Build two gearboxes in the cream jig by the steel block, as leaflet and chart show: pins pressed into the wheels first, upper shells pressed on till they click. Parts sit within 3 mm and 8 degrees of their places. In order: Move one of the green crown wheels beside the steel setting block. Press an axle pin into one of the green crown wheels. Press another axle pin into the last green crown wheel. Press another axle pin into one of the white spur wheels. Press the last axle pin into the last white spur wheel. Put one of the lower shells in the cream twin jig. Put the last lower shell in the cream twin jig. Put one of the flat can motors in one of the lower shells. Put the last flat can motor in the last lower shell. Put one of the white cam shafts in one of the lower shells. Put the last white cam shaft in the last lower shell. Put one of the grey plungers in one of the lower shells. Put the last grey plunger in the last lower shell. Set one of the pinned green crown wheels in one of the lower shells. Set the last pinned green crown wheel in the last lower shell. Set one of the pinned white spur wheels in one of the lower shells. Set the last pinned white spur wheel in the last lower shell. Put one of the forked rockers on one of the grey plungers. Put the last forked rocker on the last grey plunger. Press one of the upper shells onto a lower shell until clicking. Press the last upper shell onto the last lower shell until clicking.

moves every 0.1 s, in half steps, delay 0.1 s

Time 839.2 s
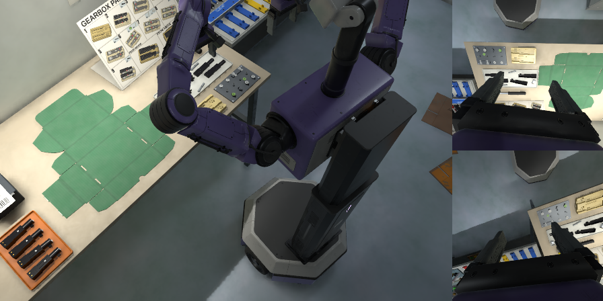C560 R548746520500600500422500437094e632691526 L478740473500600500423500437094e469691390

hold
B500500502
B500500506
B500500512
B500500518
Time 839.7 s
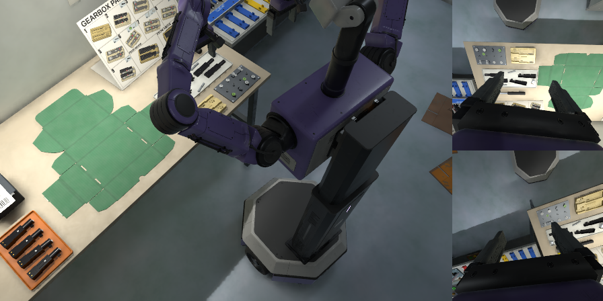C560 R547746520500600500423500436094e631691526 L478740472500600500423500436094e469691389

B500500525
L498500498 B500500531
B500500537
R498500498 B499500542
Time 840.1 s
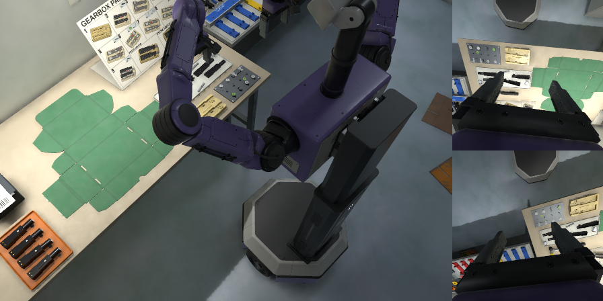C560 R540746517500600500428500431094e624691529 L474740464500600500428500430094e471691382

B499500548
B500500553
L500500498 B500500558
R498500500 B499500562
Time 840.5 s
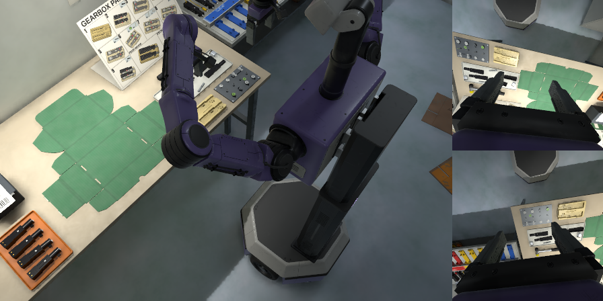C560 R526746510500600500439500421094e609691534 L469740448500600500439500421094e478691367

B499500567
B500500571
B500500575
L500500498 B499500578
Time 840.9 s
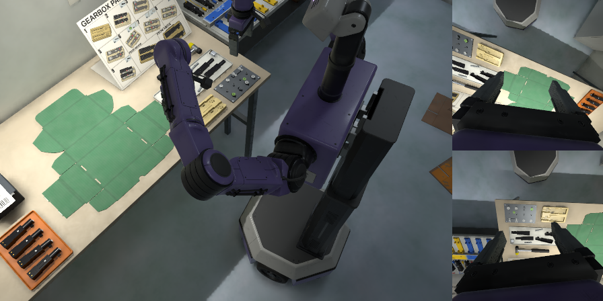C560 R510746497500600500455500411094e587691537 L466740425500600500455500411094e490691348

B499500581
B500500583
B500500585
B499500587
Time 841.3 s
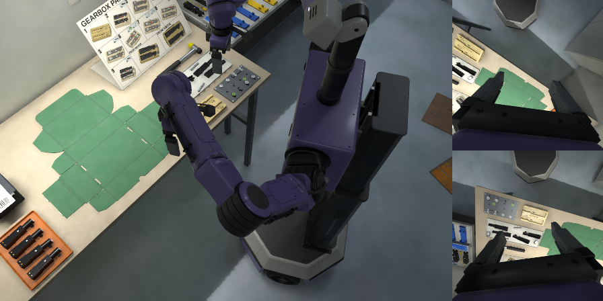C560 R494746478500600500477500403094e560691534 L468740397500600500477500403094e509691328

B499500589
B499500590
B499500591
B499500591
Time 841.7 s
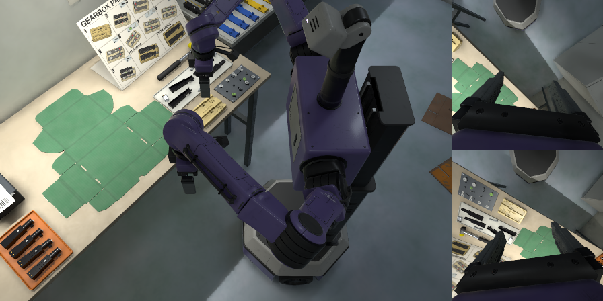C560 R483746453500600500503500400094e532691525 L478740369500600500503500400094e535691312

B500500590
B500500589
R500500500 B499500588
B499500587
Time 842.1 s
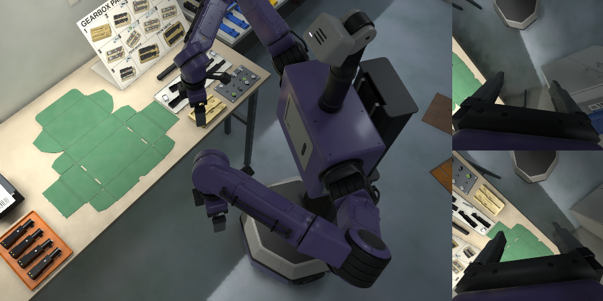C560 R478746426500600500528500404094e507691508 L495740344500600500528500404094e564691303

B499500584
B500500581
B500500578
B500500575
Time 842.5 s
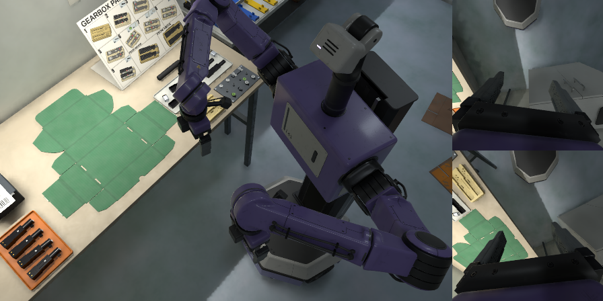C560 R479746401500600500550500413094e488691487 L516740325500600500550500414094e593691302

B499500572
B499500568
B499500563
B500500558
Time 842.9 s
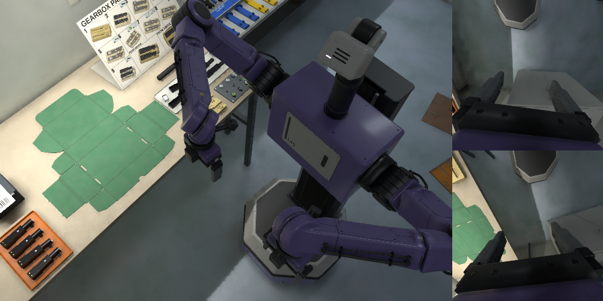C560 R486746380500600500567500425094e476691466 L537740313500600500567500426094e617691307

B500500553
L498500500 B500500548
L498500500 B499500543
B499500537
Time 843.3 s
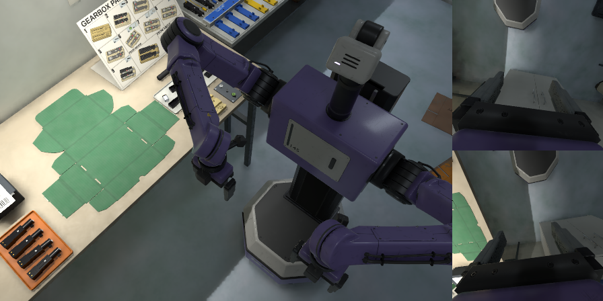C560 R492746366500600500577500436094e471691449 L553740307500600500577500436094e635691314

B500500531
R498500502 B500500525
R498500502 B500500519
R498500502 L498500502 B500500513
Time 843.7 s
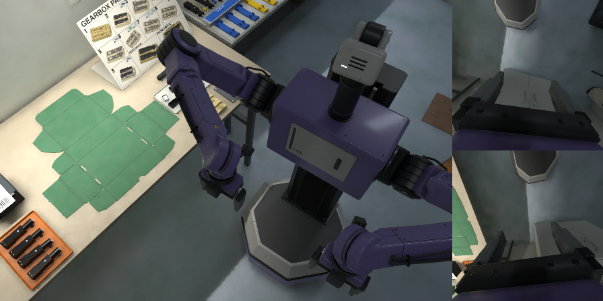C560 R498746359500600500582500443094e468691438 L563740305500600500582500443094e644691319

L498498502 B500500507
B503500502
R498500502 B513500500
B527500499
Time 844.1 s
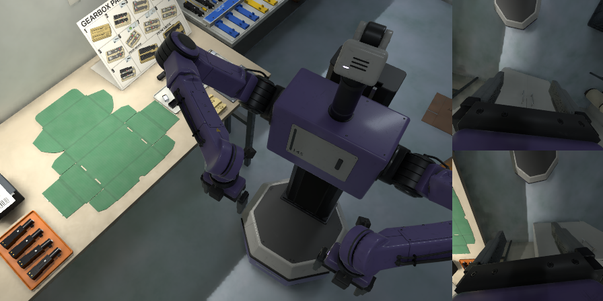C560 R498746357500600500583500445094e468691435 L564739304500600500583500445094e647691320

L495504493 B540500499
B551500499
B559500499
B565500499
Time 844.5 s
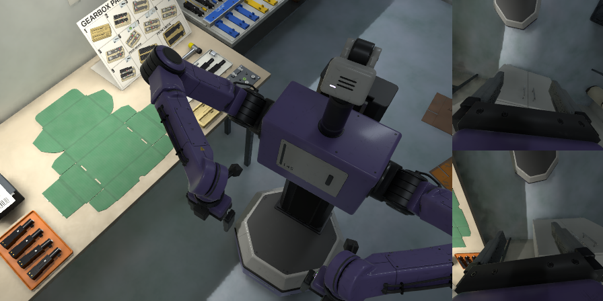C560 R488746342500600500583500445094e460692423 L554740290500600500583500445094e638691308

B566500500
B565500500
B560500500
B553500500
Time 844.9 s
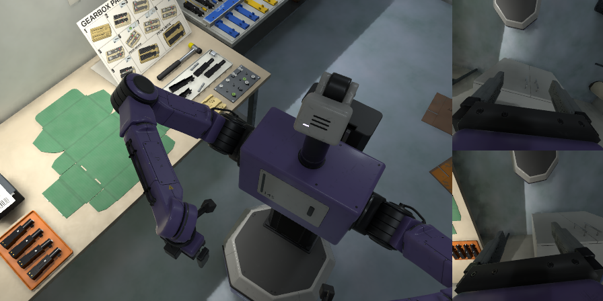C560 R473746320500600500583500445094e445692401 L539740267500600500583500445094e623691286

B543500500
B531500500
B517500500
B506500499
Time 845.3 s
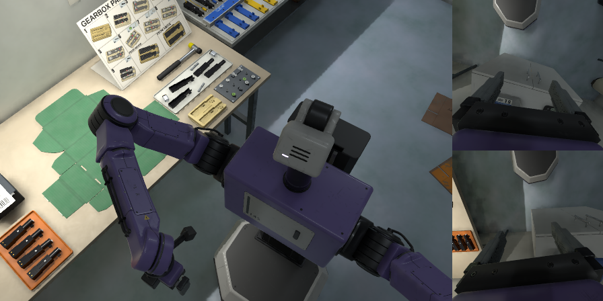C560 R464747306500600500583500445094e434692385 L530740253500600500583500445094e613691270

B500500494
B499500487
B499500479
B500500472
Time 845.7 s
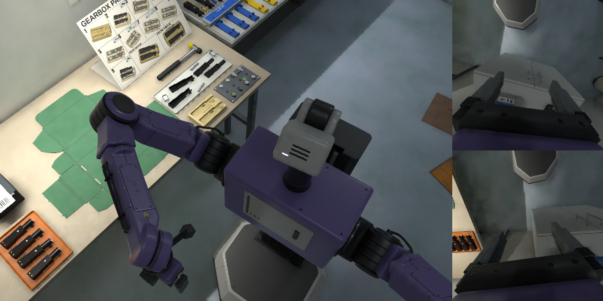C560 R463746308500600500582500443094e434691386 L528739254500600500582500443094e611691268

B500500466
R500500502 L498500502 B500500459
B500500453
B500500447
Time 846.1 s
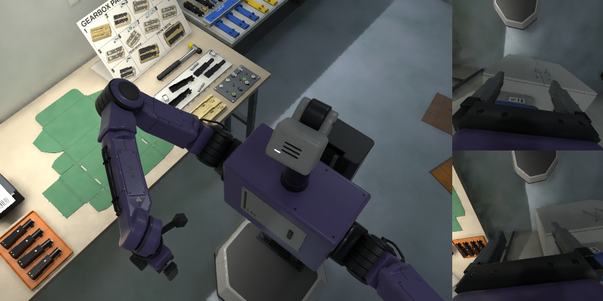C560 R457746317500600500575500434094e436692397 L515740257500600500576500435094e601691263

R498500502 B500500441
L498500500 B500500436
B500500431
B500500427
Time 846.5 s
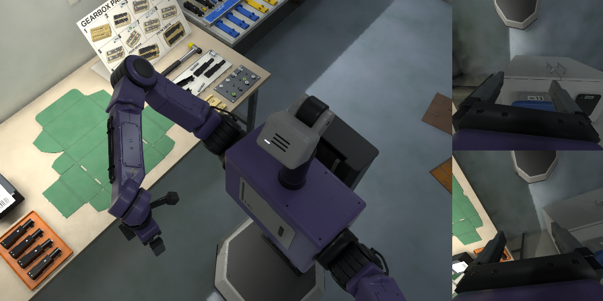C560 R449746334500600500563500422094e442692415 L496740264500600500563500423094e582691256

B500500423
B500500419
B500500416
L500500502 B500500414
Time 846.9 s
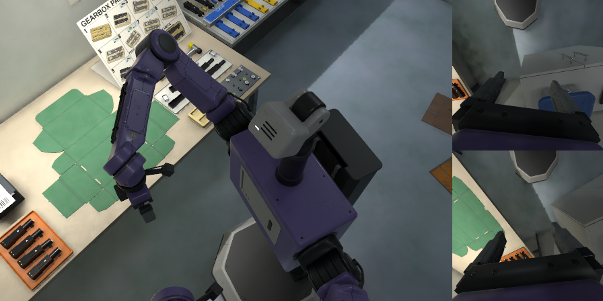C560 R444746358500600500544500410094e455692438 L474740279500600500544500410094e557691251

R502500502 B500500413
B500500411
B500500410
B500500410
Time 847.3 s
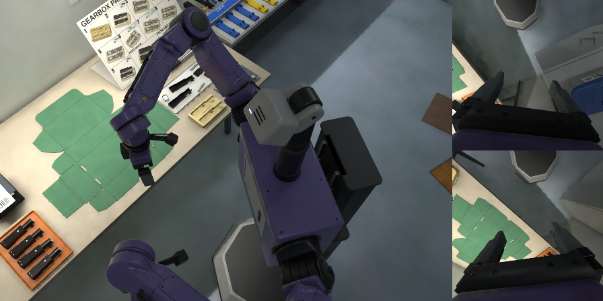C560 R445746385500600500520500402094e476692459 L454740301500600500520500402094e528691253

B500500411
B500500413
B500500414
B500500416
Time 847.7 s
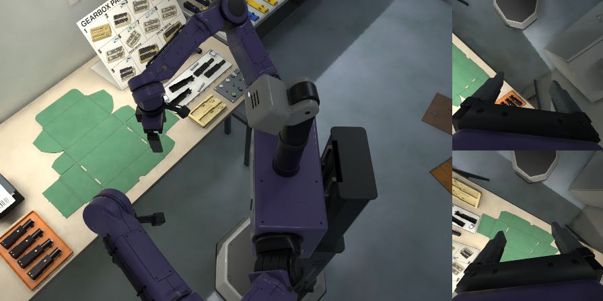C560 R452746411500600500495500400094e501692475 L440740327500600500495500400094e499691263

B500500419
B500500423
B500500427
B500500431
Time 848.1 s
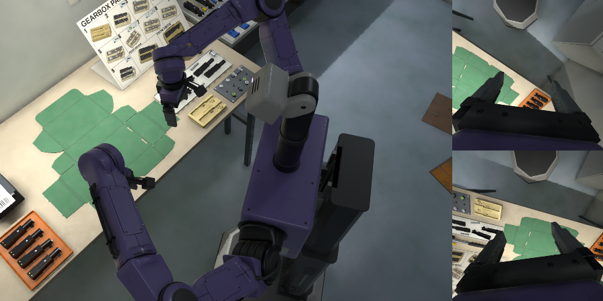C560 R465746432500600500472500404094e527692484 L434740353500600500472500404094e476691277

B500500436
L500500498 B500500441
B500500447
R498498498 B500500453
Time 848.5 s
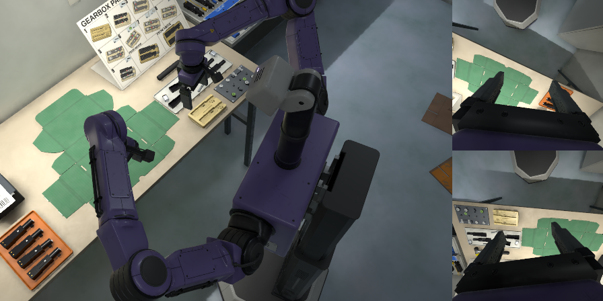C560 R478746446500600500455500411094e549692486 L433740374500600500455500410094e460691293

B500500459
B500500465
B500500472
L500500498 B500500480
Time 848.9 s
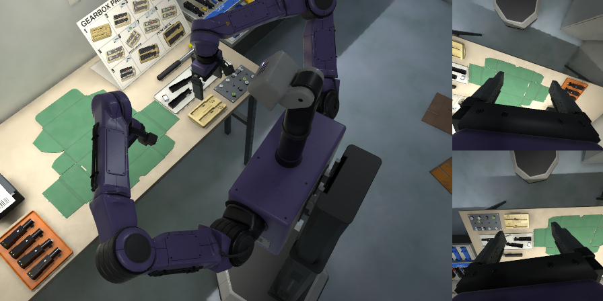C560 R487746454500600500445500416094e563692485 L435740387500600500446500416094e452691304

B500500487
R498500498 L498500496
hold
hold
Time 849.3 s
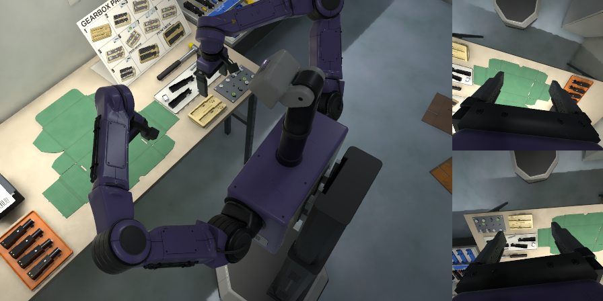C560 R490746456500600500443500418094e568692484 L435740391500600500443500418094e449691308

hold
hold
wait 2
R496502504502502502500
R486504513505506507500
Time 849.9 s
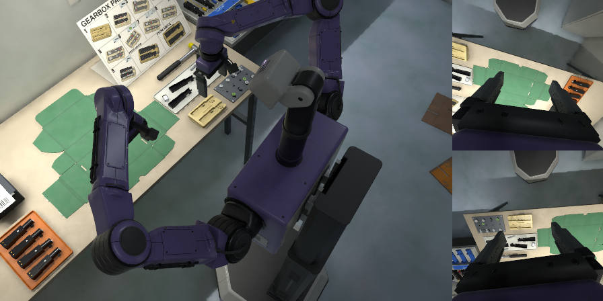C560 R489746455500600500443500418094e568691484 L435740391500600500443500418094e449691308

R475508523511510511500
R464512536514516518500
R450514549519520524500
R435514561524524533500
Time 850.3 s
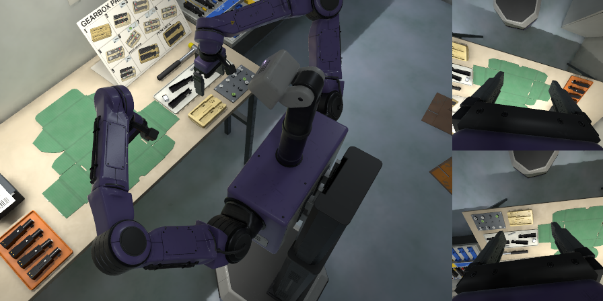C560 R486747458495600504439500421094e568692484 L435740391500600500443500418094e449691308

R422510570527526541500
R411506576529528550500e496502502
R400500581528528558500e496502502
R392492580527526565500e496500500
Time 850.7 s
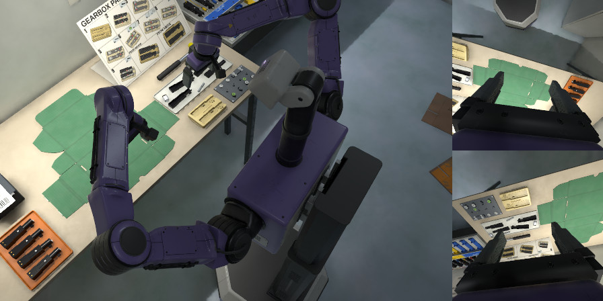C560 R475749468478596519429498429094e567692485 L435740391500600500443500418094e449691308

R387482574524522573500e496502502
R384474561517514578500e496504504
R384468543511504580500e495506506
R389466521503494579500e493506505
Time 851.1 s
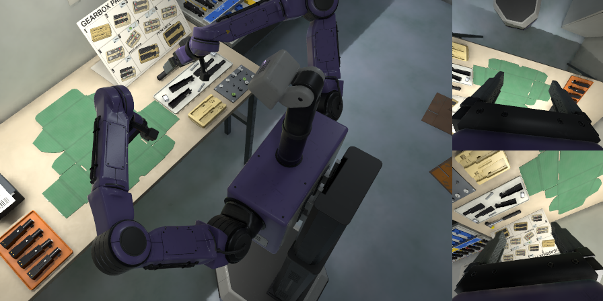C560 R458748480451580535424480438094e565692485 L435740391500600500443500418094e449691308

R398470494495482576500e493508505
R411478468486470569500e493508505
R428490441479458558500e495508506
R449482436476448550500e507510509
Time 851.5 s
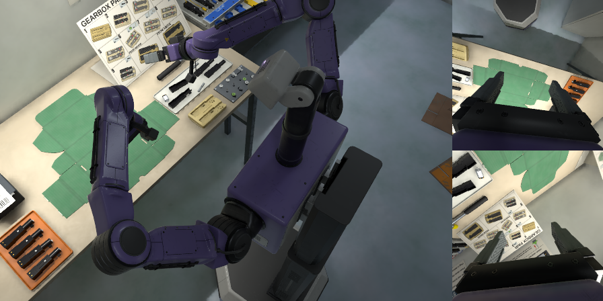C560 R442743482422554531441452435094e564693485 L435740391500600500443500418094e449691308

R473470439477440540500e522516515
R502470448479434528500e538520518
R529486455483432512500e546524519
R557516462487432494500e548524520
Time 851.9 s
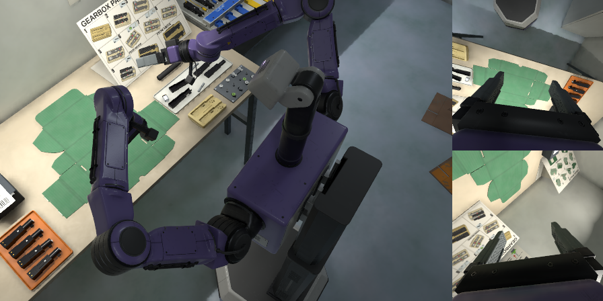C560 R435739472406535501474434430094e566695487 L435740391500600500443500418094e449691308

R579550475491438475500e546526517
R597578493497444457500e544526517
R615602513504454444500e543526515
R629620537510466433500e541524513
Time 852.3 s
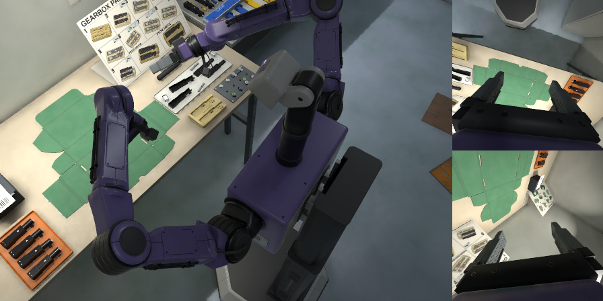C560 R445743468414540468494430429094e573699489 L435740391500600500443500418094e449691308

R640628560517476425500e537524510
R646626581523488422500e533524508
R648620597527496421500e531522508
R647608607531506423500e527520507
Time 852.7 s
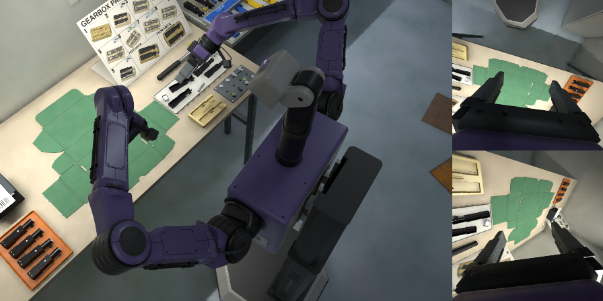C560 R465762474439568459483439423094e579703491 L435740391500600500443500418094e449691308

R642594615534512427500e523520507
R634578616536516432500e522516504
R624562611535518440500e518516504
R611546601534518448500e512514503
